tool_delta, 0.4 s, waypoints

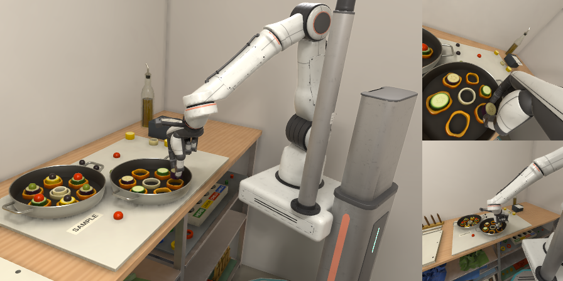R -76 517 1081, -1 100 0, -34 0 94, 19, tips 21 38 176, 21 94 178, 9 64 89, -14 62 79, -31 59 72. Base. Camera 599, 3 35 93, 100 -8 0

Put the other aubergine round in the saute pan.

R500500500500500500485t501509498i501491498m500499501r500500500l501500501 B500500500
